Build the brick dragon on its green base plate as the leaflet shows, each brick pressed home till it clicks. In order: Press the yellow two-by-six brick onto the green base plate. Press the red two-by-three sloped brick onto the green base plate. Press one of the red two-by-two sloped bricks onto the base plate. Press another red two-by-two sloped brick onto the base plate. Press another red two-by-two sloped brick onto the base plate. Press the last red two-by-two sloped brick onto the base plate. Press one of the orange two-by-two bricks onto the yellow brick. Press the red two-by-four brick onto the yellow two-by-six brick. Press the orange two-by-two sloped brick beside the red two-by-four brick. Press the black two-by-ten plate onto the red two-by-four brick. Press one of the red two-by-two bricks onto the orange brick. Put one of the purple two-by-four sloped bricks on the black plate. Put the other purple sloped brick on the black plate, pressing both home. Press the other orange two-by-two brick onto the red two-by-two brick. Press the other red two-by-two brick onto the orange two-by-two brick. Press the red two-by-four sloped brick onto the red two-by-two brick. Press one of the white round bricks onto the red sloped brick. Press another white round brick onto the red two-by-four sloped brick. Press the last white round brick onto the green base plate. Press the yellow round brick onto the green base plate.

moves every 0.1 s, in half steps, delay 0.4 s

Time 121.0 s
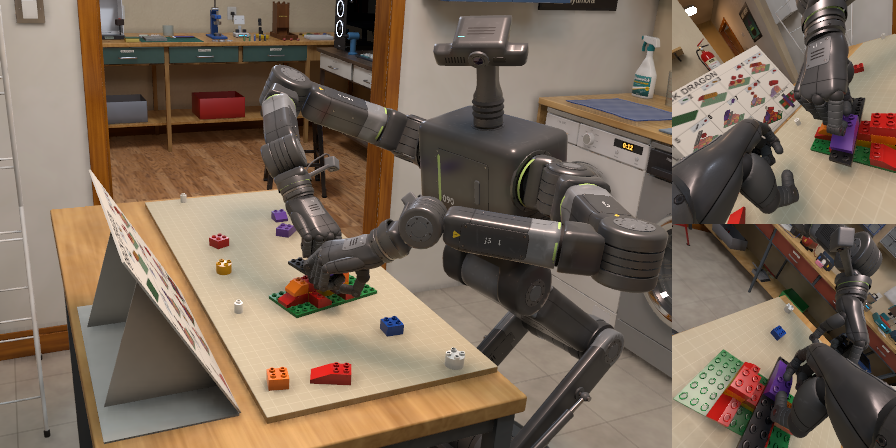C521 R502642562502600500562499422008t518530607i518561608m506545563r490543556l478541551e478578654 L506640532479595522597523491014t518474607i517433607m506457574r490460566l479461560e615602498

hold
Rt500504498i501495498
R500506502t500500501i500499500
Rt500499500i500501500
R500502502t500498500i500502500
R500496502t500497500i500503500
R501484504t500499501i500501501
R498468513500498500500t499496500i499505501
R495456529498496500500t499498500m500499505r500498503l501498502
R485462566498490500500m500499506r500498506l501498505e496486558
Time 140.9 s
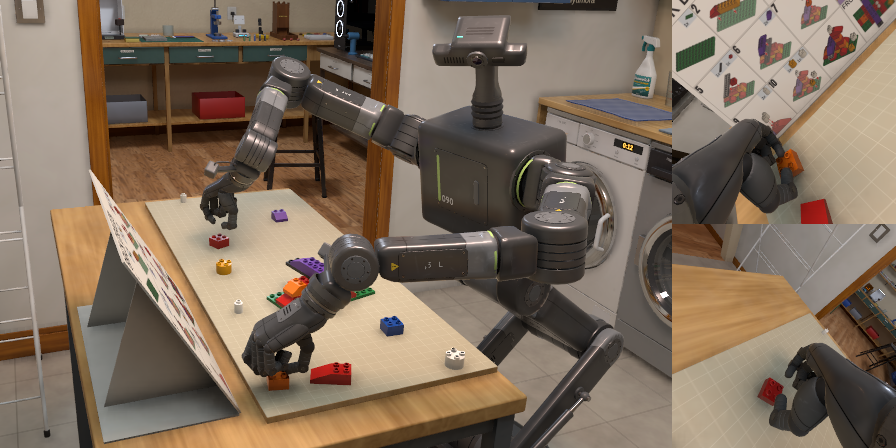C521 R444649627500600499427500568014t517526606i517568607m506543574r490540566l479539559e477577683 L487656490500600500598500519008t517471607i518439608m506457573r490460565l479461559e589603503

L523440583498488500500m500500497r500500497l500500498
L530446611500484500500m500500497r500500497l500500498
L534458626500480500500e507454505
L536464632500478500500m500500497r500499498l500499498
L534466634500476500500
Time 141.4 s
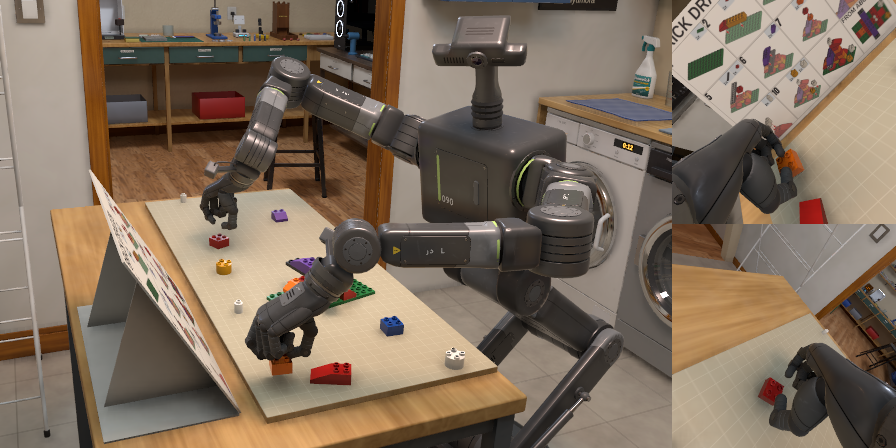C521 R444649626500600500427500568014t517526606i517568607m506543574r490540566l479539559e477577684 L489648496499600500597501523007t518470607i518438609m507457568r490460561l479460555e592597502

L534470634502476500500
L534468632502476500500m500499499r499499499l500499499e456458526
L535468630502476498500e447452534
L536470632502476498500e434454542
L536474632502478500500m500499499r500499499e430458551
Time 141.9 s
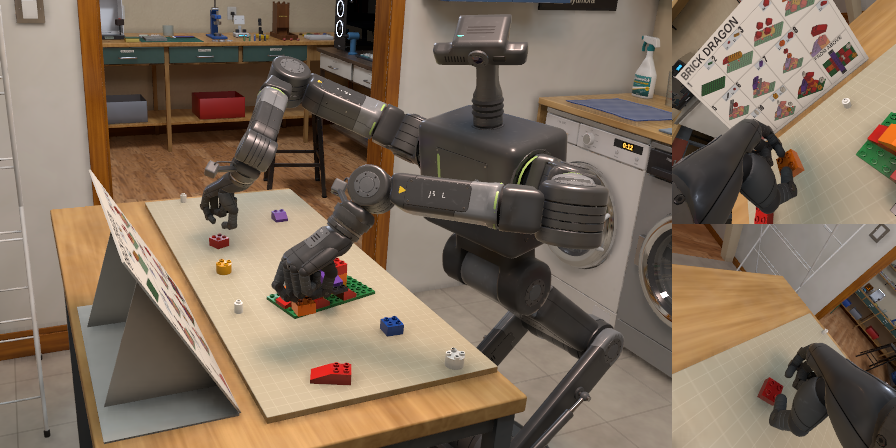C521 R444649627500600500427500568014t517526606i517568607m506543574r490540566l479539559e477577683 L497638527499600499592501540007t518470607i518438609m507457564r490459558l479460552e591587504

L534490622502482500500e429462557
L528508603500486498500e432478553
L520522569500492498500e448494540
L513526538502496500500
L506522513
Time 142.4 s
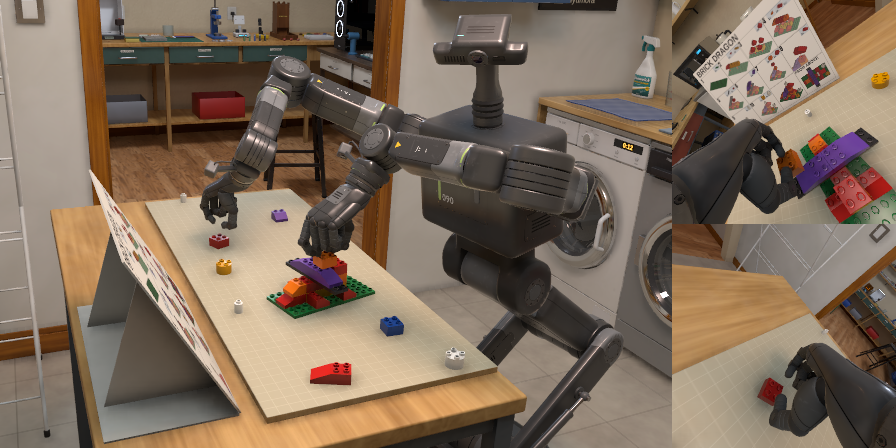C521 R444649627500600499427500568014t517526606i517568607m506543574r490540566l479539559e477577683 L504632556499600499583501555008t518470607i518438609m507455563r490458557l478459551e580578512

hold
L502502500
hold
hold
hold
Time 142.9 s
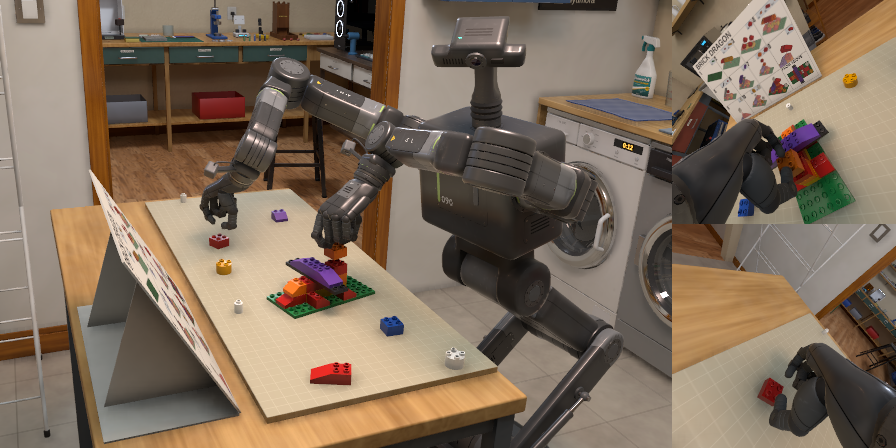C521 R444649627500600499427500568014t517526606i517568607m506543574r490540566l479539559e477577683 L508637572499600499579501561008t518470607i518438609m507455562r490458556l478459551e569576520

hold
L505498495
Lt500493497i502510494r500499499
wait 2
L504506501498502502500
L507512503497504507500
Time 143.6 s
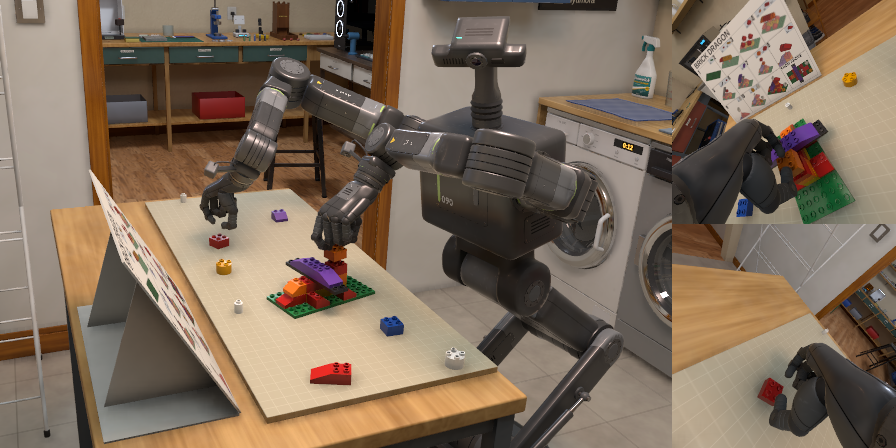C521 R444649627500600499427500568014t517526606i517568607m506543574r490540566l479539559e477577683 L509637571500600500579500561008t518470607i518438609m507455562r490458556l478459551e570576520

L507510503
L506504501
L502500500
L500502500
hold
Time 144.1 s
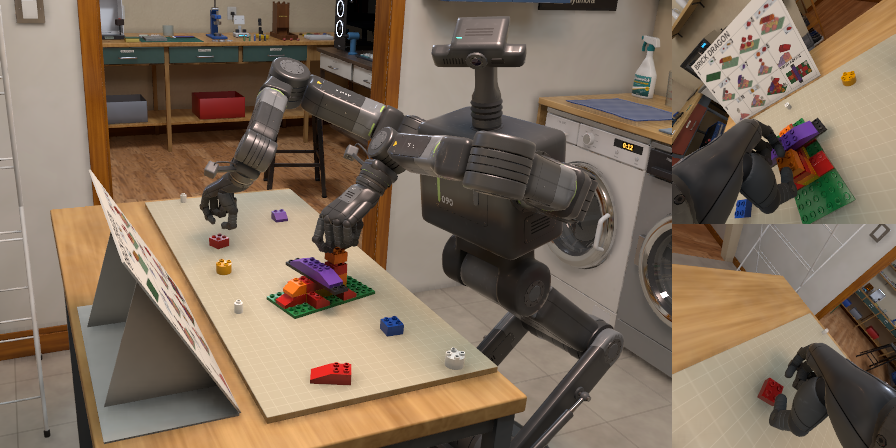C521 R444649627500600499427500568014t517526606i517568607m506543574r490540566l479539559e477577683 L509639572497600499580503560008t518470607i518439609m507455562r490457556l478459551e569577519

L502500498
L504500499
L504502501
hold
L502506500
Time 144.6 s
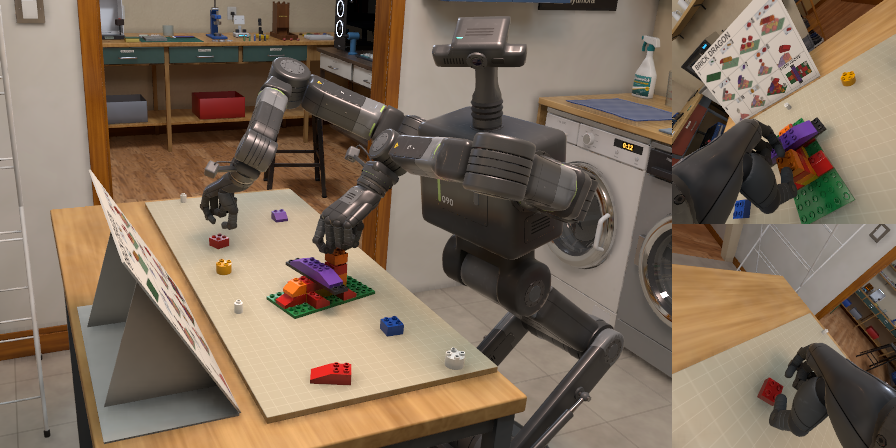C521 R444649627500600499427500568014t517526606i517568607m506543574r490540566l479539559e477577683 L509639572497600499580503560008t518470607i518439608m507455562r490457556l478459551e569578519

L502512500502502498500
L502520500501502496500
L502526500501500494500
L502528500501500494500
Lt500492497i501510497
L502526500
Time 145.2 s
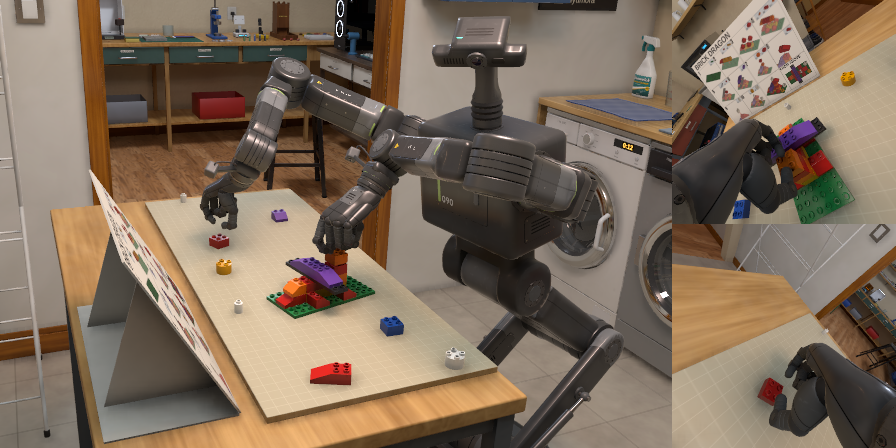C521 R444649627500600499427500568014t517526606i517568607m506543574r490540566l479539559e477577683 L509640572497600499580503559008t518470607i518438608m507455562r490457556l478459551e569578519

hold
hold
L502512498t501496499i501505499
L502500498t500500501i500501500
L502496498t500501500i500499500
R502498500 L502494500t500502500i500498500
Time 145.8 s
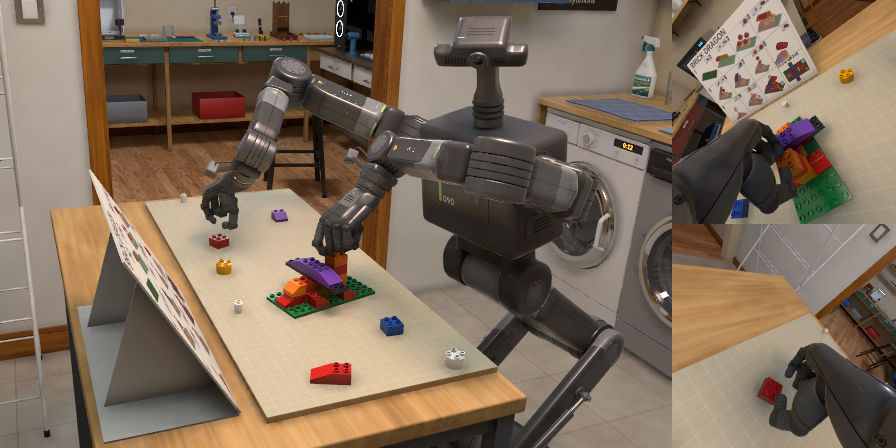C521 R444649627500600499427500568014t517526606i517568607m506543574r490540566l479539559e477578683 L509641572498600500581501559008t517469606i518438607m507455562r490457556l478459551e569579519

R506514499 L504488499t500503499i500497500
R506530499502500500500 L504478499t500500499i499500500
R506534499 L504468489500502500500t499502500i499497500m500501505r500501502l501502502e517482495
R504526499t500501500i500498500 L503460471500506500500m500501506r500502506l500502505e536480484
R504514499t500504500i500495500 L504466430500514502500t500502501m500500506r500501505l500502505
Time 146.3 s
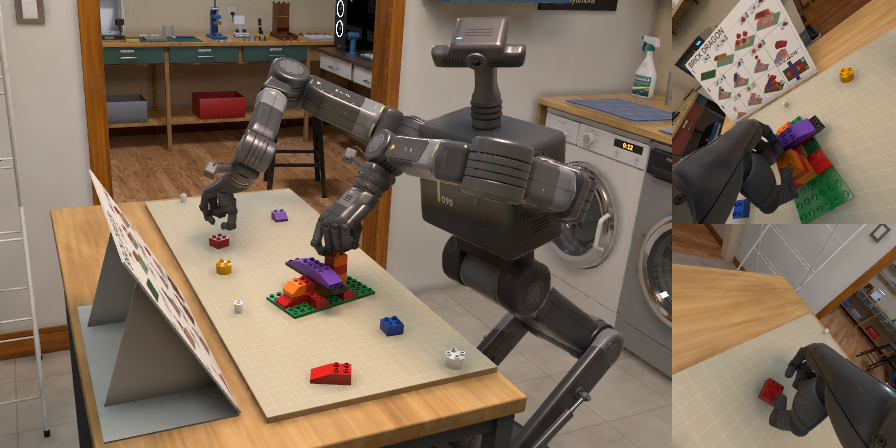C521 R444650627500600499427500568014t517526606i517568607m506543574r490540566l479539559e477578683 L509640572500600500581500559011t518472606i518436607m507455562r490457556l478459551e569578519

R502506500 L505484391500522500500m500500506r500501503
Rt500503500i500496501 L507504369500528500500m500501505r500502503l501500502
Rt500502500i500500501 L507518365500532500500i500500501m500501504r500502503l501500502e613552437
Rt500502500i500501500 L505524367500536500500r500501503e609550450
R502498502t500503500 L506522371500538500500l500500502e597548464
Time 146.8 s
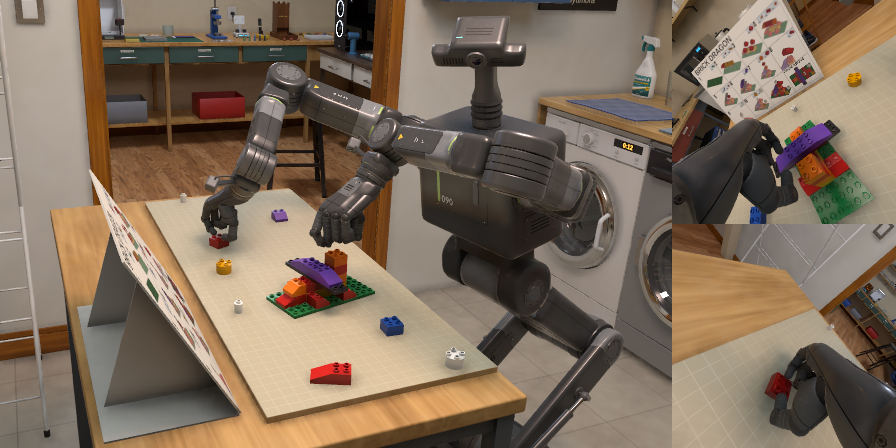C521 R444656627500600500427500568009t517529606i518564607m506543574r490540566l479539559e476580682 L509633560500600499585500552014t517474606i517433607m507456570r490459561l478461556e581578512

R502496502t500503500 L506522373500538500500e581544475
R502492502t500500499i500499500 L506522371498536502500r500499501e568536484
R504484499t501501498i501496498m500500498r500500499l500501499 L506526371498534502500r500499501
R509470494500496502500m500500497r500500497l500500497 L504526375498532500500
R523454482500486502500t500502499i500496499m500500497 L505528391498526500500
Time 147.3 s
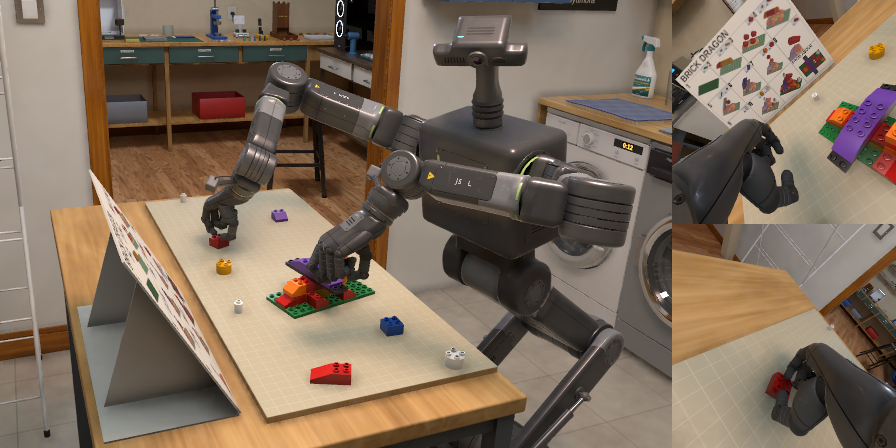C521 R444656626500600500427500568006t517533607i518565608m506543574r490540566l479539559e476580682 L510638527501600500597499525014t517474606i517433608m507457574r490461565l479461559e606590500

R541444466500476500500t500503499i500497500m500500497r500500497l501500497 L505528412498518500500
R561444453500466500500m500500497r500500497 L504526444498510500500
R573450442500458500500t500504499m500500497l501501498 L503522471
R578460437500452500500i501496498m500500497r500501497l500501498 L501514492
R576468438500452498500 L500504498
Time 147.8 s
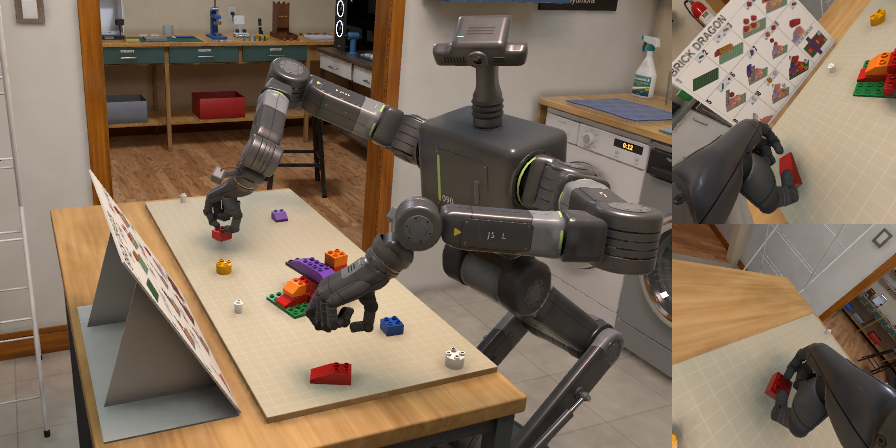C521 R447650624500600500423499563007t518531606i518563607m506543571r490540563l479539557e477578682 L511645501500600500600500502014t517474606i517433608m507457574r490460566l479461559e613596499

R575470440500450498500m500501498l500501499e511474470
R575472440500448498500r499501499l500501499e512472474
R573472442500446500500
R573472442500446500500 L503498504500502500500
R573472440500446498500
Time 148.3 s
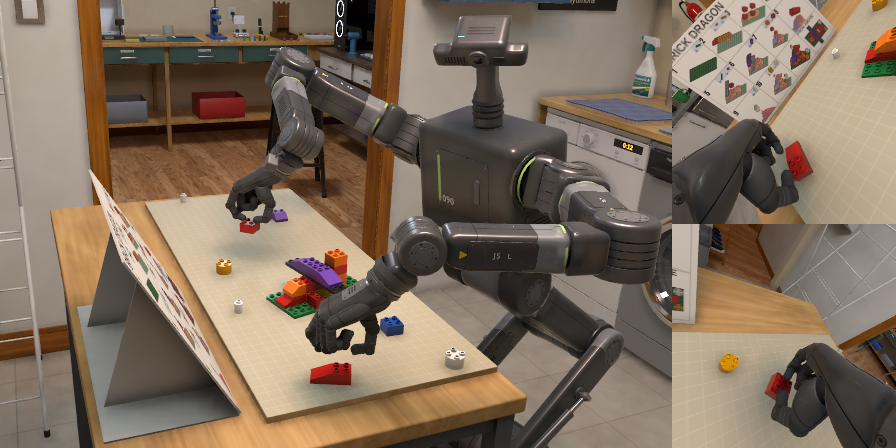C521 R465639609500600501405499531007t518531606i518563608m506543567r490541559l479540554e479571677 L511649494500600499600500499014t517474606i517433608m507457574r490460566l479461559e613599498

R573472440500446498500
R575470440498448498500 L500498502
R579470439498450498500e514482463
R580474437500452498500e516482454
R580482435500456500500e517484446
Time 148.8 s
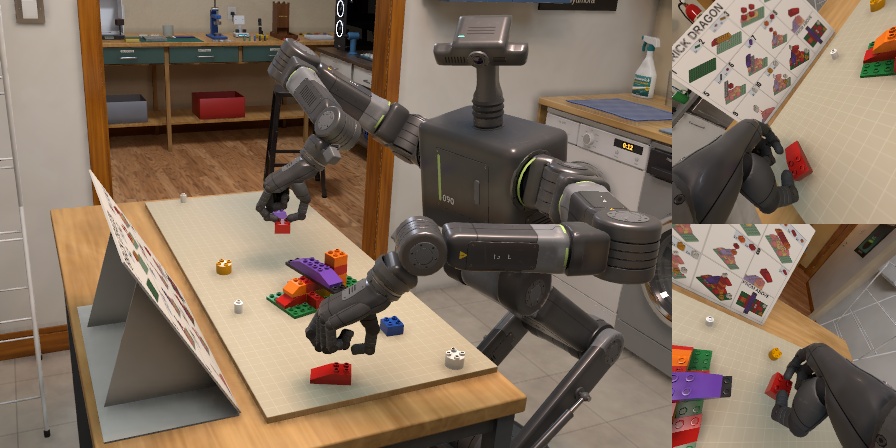C521 R485632592500600501402500481007t518531607i518563608m506544566r490542558l478541553e482564669 L511649494500600499600500499014t517474606i517433608m507457574r490460566l479461559e613599498

R571498443498464500500r500501499
R559514453498474500500
R536524473500484498500
R517524491
R504514501
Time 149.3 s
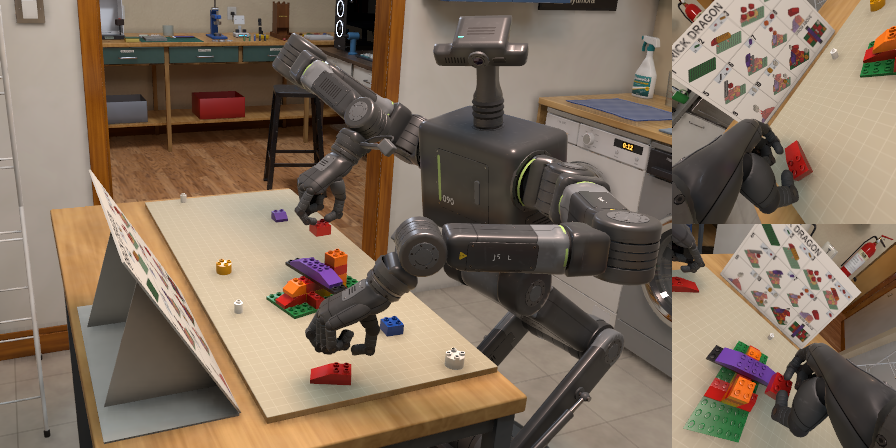C521 R504627577499600501416500445007t518531607i518563608m506544566r490542558l478541553e486561657 L511649494500600500600500499014t517474606i517433608m507457574r490460566l479461559e613600498

R501506504498500500500
hold
hold
hold
hold
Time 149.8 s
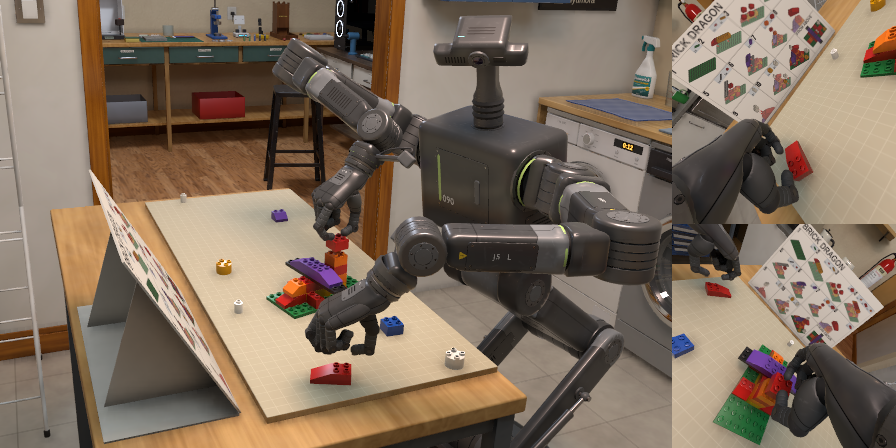C521 R509632573500600501420501439007t518531607i518563608m506544566r490542558l478541553e486563652 L511649494500600499600500499014t517474606i517433608m507457574r490460566l479461559e613600498

hold
R499498504 L499496506
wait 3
R498506502498496498500
R499512504493494497500
R501512506
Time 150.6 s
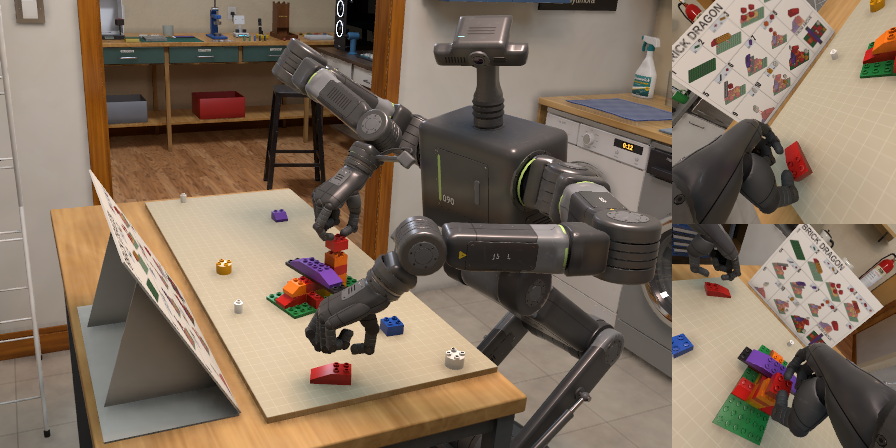C521 R508632573500600500421500439007t518531607i518563608m506544566r490542558l478541553e486563652 L511649495500600499600500499014t517474606i517433608m507457574r490460566l479461559e613599498

R503506506
R501502504
R498500502
R498500500
R500500500 L498498502
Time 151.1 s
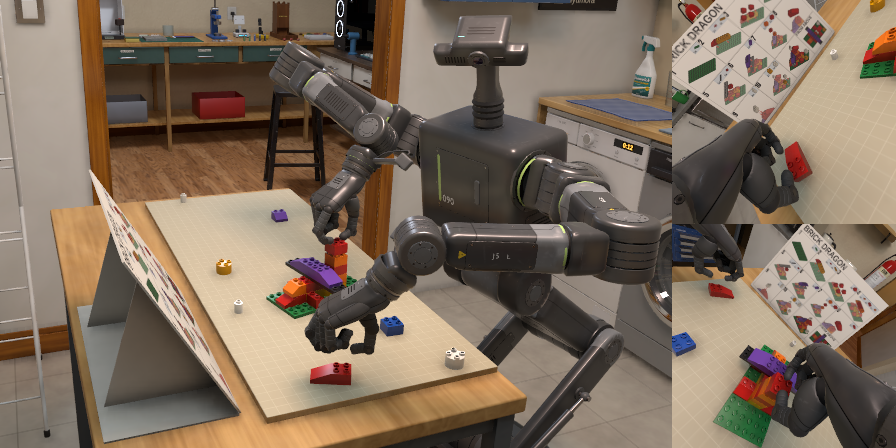C521 R508634573501600498422499437007t518531607i518563608m506544566r490542558l478541553e484565654 L511649495500600499600500499014t517474606i517433608m507457574r490460566l479461559e613599498

R502500502t500505498i500495498m500500499l500500499
R503500504t501506498i501495498m500500498r500500499
R501502504t501507498i501494497
R500504502t501508497i502493496r500501499
R500512502502500500500i502492496m500501499r500501499l500501499
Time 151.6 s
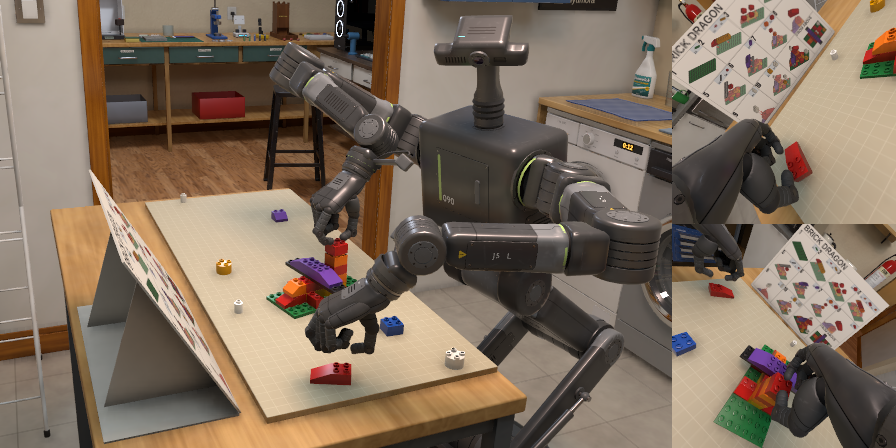C521 R508635573501600498422499437007t517531606i518563608m506544565r490542558l478541552e484565653 L511649495500600499600500499014t517474606i517433608m507457574r490460566l479461559e612599498

R500520502504500501500
R500524502i501492497
R500526502
R500526502504498499500
hold
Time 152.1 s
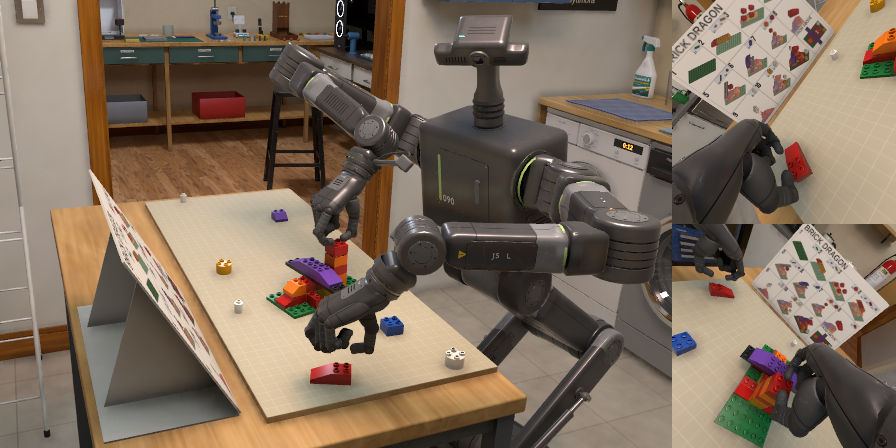C521 R508636573501600498422500437008t518531606i518563607m506545563r490543556l478542551e484565653 L511649495500600499600500499014t517474606i517433608m507457574r490460566l479461559e613599498

R500524502504500499500
L498498500
hold
R500518502t500504499i500496499
R500504502t501500500i500499500
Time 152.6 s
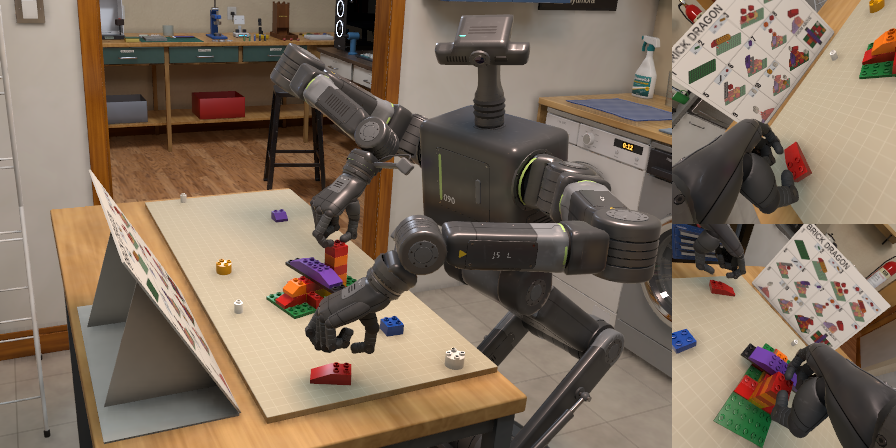C521 R508636573500600499422499437008t517531605i518563606m506545563r490543556l478542551e484566652 L511649495500600499600500499014t517474606i517433608m507457574r490460566l479461559e612600498

R500496502t500499500i500501500
R500494502t500498500i500502500
R500490502 L503506504
R501482504i500501500 L505526505500498502500
R497472509t500500501i499501502m500498511r500497510l501497509 L505538505
R492460514500502500500t500503500i500498501m500498510r500497509l501497508 L503534504
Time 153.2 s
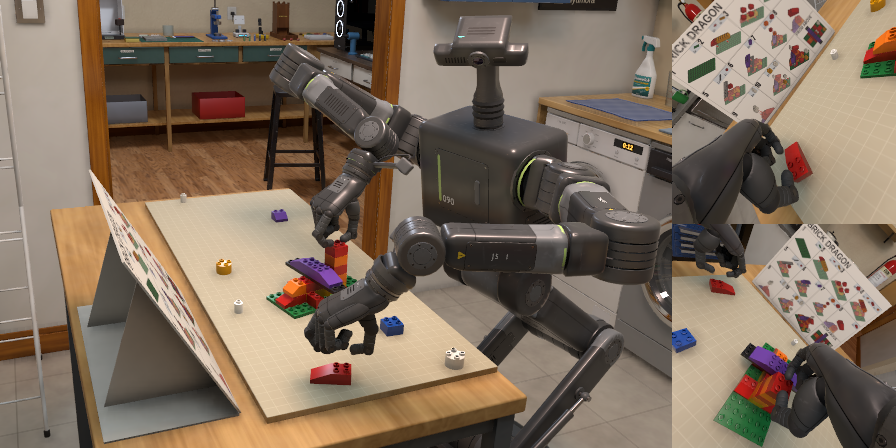C521 R508636573501600500422501437010t517530605i518564606m506545563r490543556l478542551e484565652 L511649495500600500600500499014t517474606i517433608m507457574r490460566l479461559e612600498

R472454537500506500500t500500501i500501501m500499509r500498507l501498507e501480553 L501520504t500495500i500505500
R445456571500510500500t500503499i500497499m500500502r500500501l500500501 L501512504
R424470601500516500500t500499501i500499501m500500501r500500501l500500501 Li501506500e498494500
R416490610500518500500t500501500i500498500l501500500 Lt500500499i500501500
R414506611500520500500t500499501i500500501l501500500 L500500502t500500499i500502499
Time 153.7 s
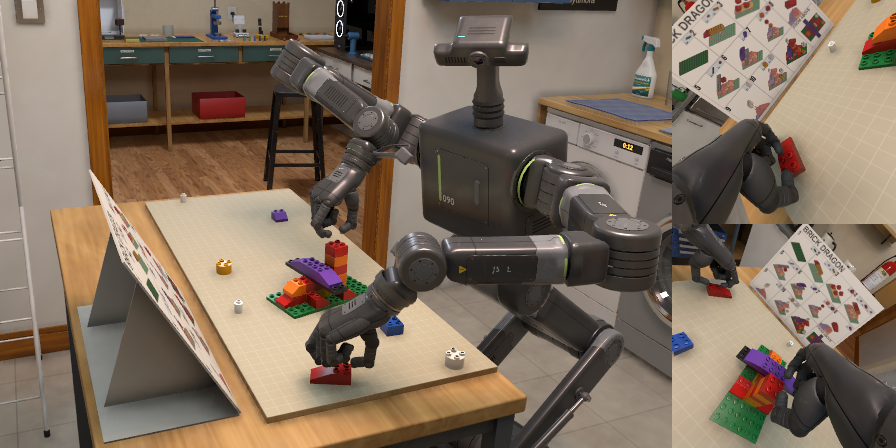C521 R506629576500600500421500438008t518531606i518565607m506543573r490540565l479539559e485562657 L511656495500600500600500499013t517473607i517434608m507457574r490460566l479461559e613602498

R416514608500522500500e497544622 Lt501497498i501504498m500500497r500500497l501499498
R418518608500524502500e506546617 L500496500t501498499i501503499
R418518608502524502500t500499500e512554612 L502494502t501497499i501503499m500500497r500500497l501500497
R417520606502524500500e518558604 L501488504500502500500i500504499m500500497r500500497l500500498
R417520606500526500500e525560597 L501478506500504500500t500498499m500500497r500500497l500500498
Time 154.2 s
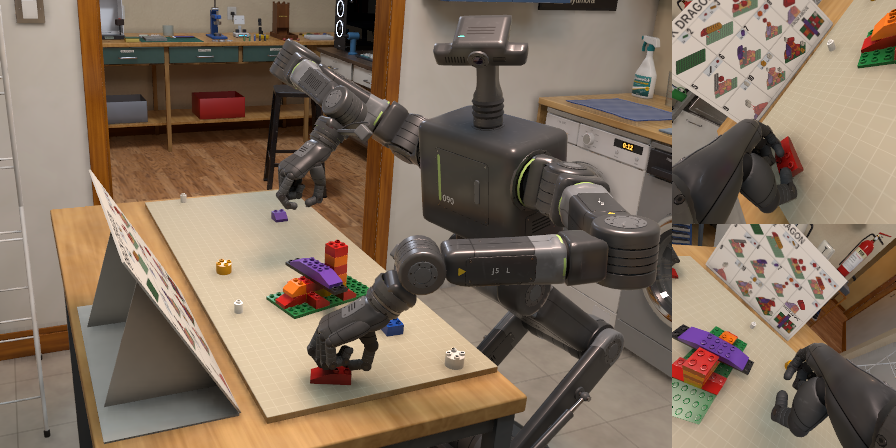C521 R488626598501600500414500449008t518531606i518564608m506543574r490540566l479539559e482567682 L511656495499600500600501499008t517471606i518438607m507457574r490460566l479461559e613602498

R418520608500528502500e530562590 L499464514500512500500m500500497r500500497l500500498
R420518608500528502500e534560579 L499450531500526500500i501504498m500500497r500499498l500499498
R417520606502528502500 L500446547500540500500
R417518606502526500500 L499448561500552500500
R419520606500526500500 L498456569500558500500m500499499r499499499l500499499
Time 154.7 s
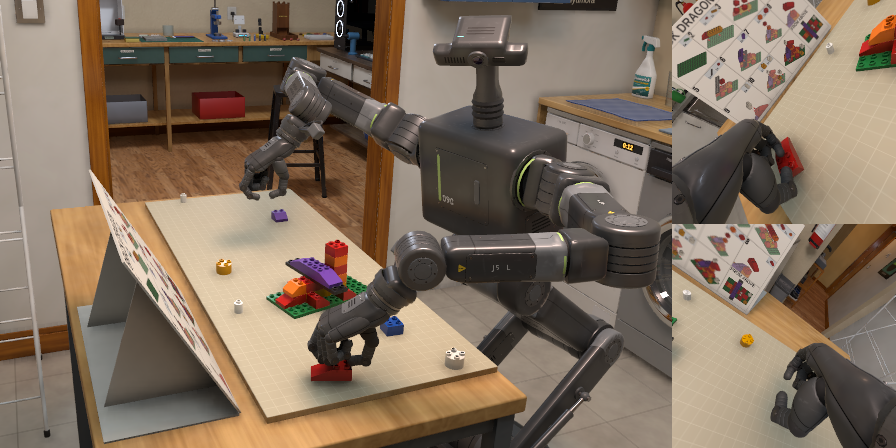C521 R465632627500600499404500471009t518530606i518564608m506543574r490540566l479539559e487583715 L511653496500600500600500496007t518470607i518438608m507457568r490460560l479460555e613600498

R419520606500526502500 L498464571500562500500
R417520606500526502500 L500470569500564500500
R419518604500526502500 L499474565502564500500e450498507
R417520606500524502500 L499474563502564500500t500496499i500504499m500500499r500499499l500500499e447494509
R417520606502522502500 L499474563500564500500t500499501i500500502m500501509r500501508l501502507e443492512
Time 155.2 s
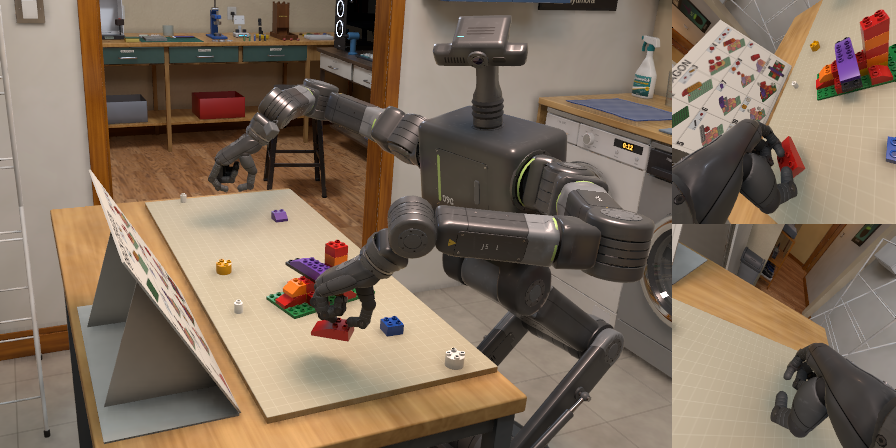C521 R445637654501600499400501493009t518530606i518564608m506543574r490540566l479539559e496598730 L511641511500600500589500454008t518469607i518438608m507456565r490459558l478459553e608599499

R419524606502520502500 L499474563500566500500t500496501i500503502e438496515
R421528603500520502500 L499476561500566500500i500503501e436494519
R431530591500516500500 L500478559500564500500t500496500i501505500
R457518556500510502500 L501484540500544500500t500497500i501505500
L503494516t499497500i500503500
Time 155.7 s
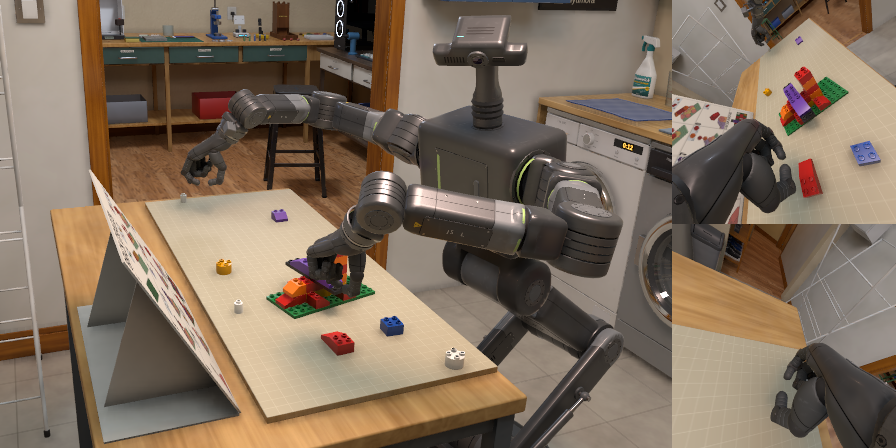C521 R424643680500600500401500513009t518530606i518564608m506543574r490540566l479539559e501604735 L510635527500600500552500414001t518466606i519443608m507457572r490460564l479461558e596598501

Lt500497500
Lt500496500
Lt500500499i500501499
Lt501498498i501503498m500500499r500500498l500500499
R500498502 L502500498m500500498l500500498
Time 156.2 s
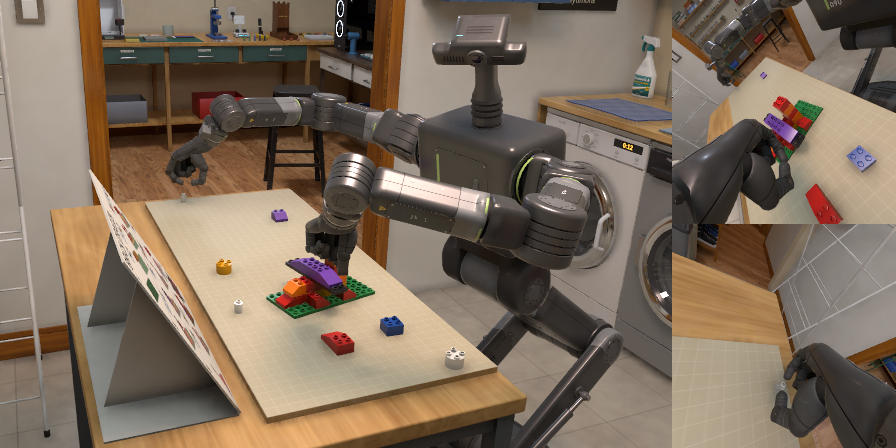C521 R414648692500600500402500521009t518530606i518564608m506543574r490540566l479539559e502604735 L509632535500600500523500403000t517462607i519448608m507457574r490459566l479461560e587598504

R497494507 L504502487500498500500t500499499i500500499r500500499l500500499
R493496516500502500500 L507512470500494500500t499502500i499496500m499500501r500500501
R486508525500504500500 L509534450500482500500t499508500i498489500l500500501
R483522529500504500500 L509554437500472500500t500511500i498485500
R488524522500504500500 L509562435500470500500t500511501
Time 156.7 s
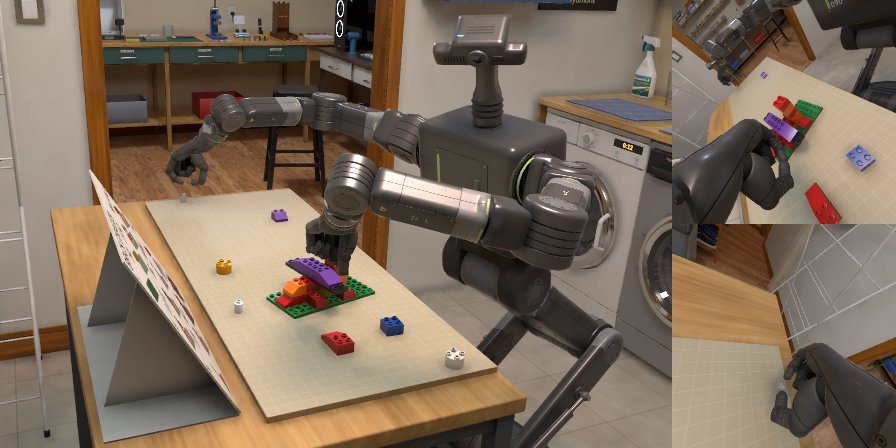C521 R414647693500600500402500521009t518530606i518564608m506543574r490540566l479539559e502604735 L510633534500600500524500403000t518461606i520449608m507457572r490459565l479461558e587598504

R496518511 L506556444500474500500
R500508502 L506544462500484500500e519514495
L505532481500492500500
hold
L502504500
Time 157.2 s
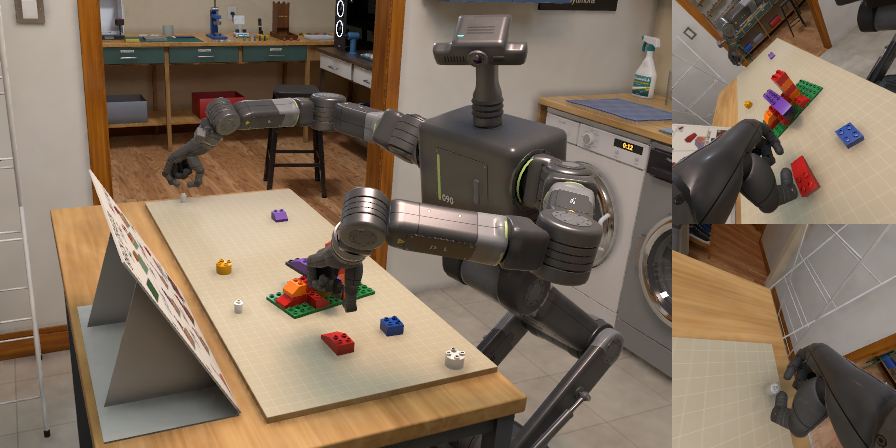C521 R410652698500600500403500524009t518530606i518564608m506543574r490540566l479539559e501605735 L511644521500600500542500409013t517473607i517433608m506457574r490459566l478461559e594604501

hold
hold
hold
hold
R504496497 L504498499
R506496497 L506498497
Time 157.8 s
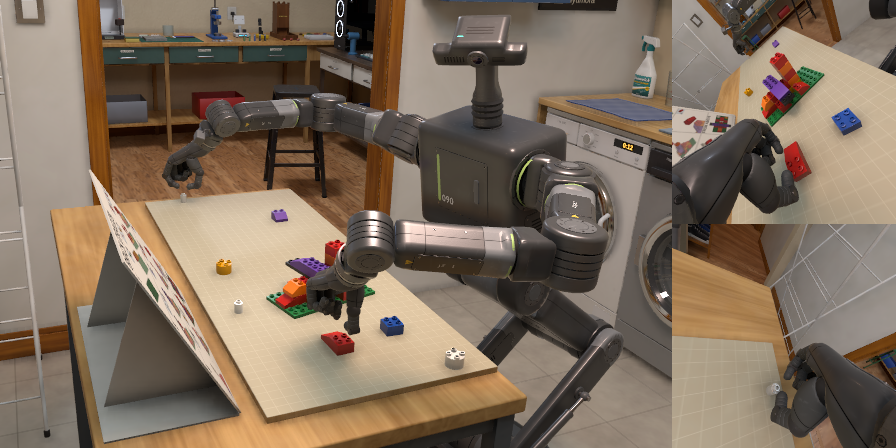C521 R410652698500600500403500524009t518530606i518564608m506543574r490540566l479539559e501605735 L511649518500600500545500411014t517474607i517432608m506457574r490459566l478461559e595605501

R506496497
hold
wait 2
L502518500498500502500
L500536500
L502540500
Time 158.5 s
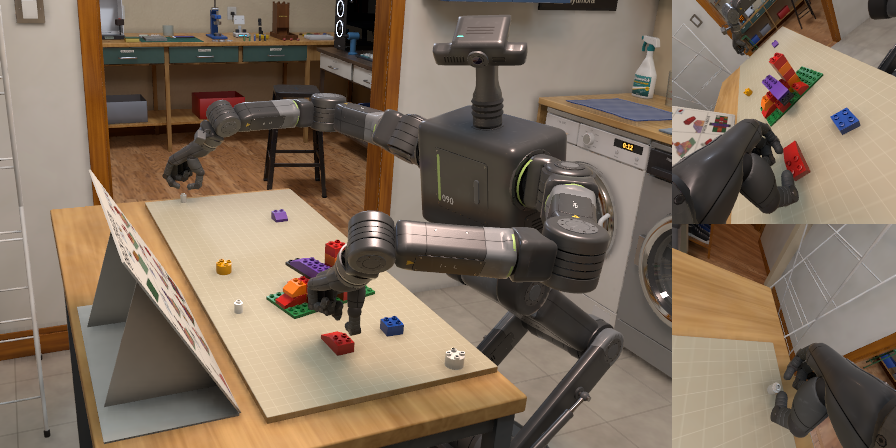C521 R410652698500600500403500524009t518530606i518564608m506543574r490540566l479539559e501605735 L512649518500600500545500411014t517474607i517432608m506457574r490459566l478461559e596605501

L502528500t500497499i500503500
L502516500t500495499i500505500
Lt500495500
Li500505500
Lt500502500i500500501
Lt500500499i500502499
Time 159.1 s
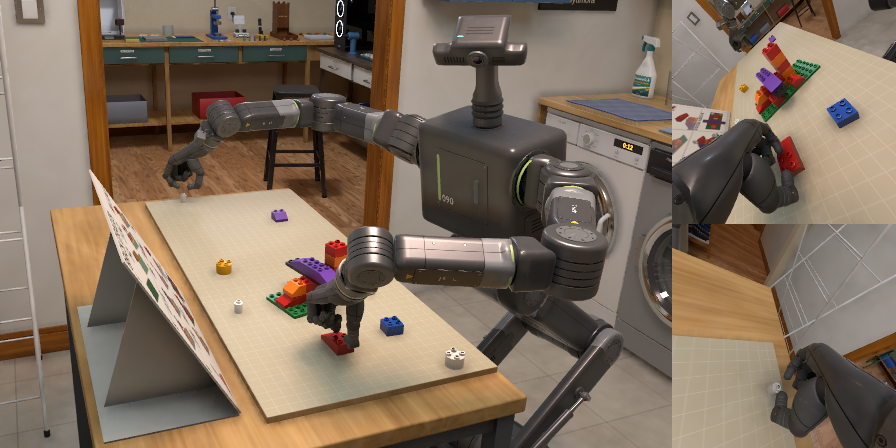C521 R410652697500600500403500524009t518530606i518564608m506543574r490540566l479539559e501605735 L511656518500600500545500411012t517473606i517434608m506457574r490459566l478461559e596608501

L504498497t500497498i501505498m501500497r500500497l501500498
L504496497t500494497i501507497
L504492497m500500497r500500497l501500497
L502482502500502500500t501495498i501505498m500500497r500500497
L503468504500506500500t501497499i501504499m500500497l500500498
L502448510500516500500m500500497r500500497l500500498
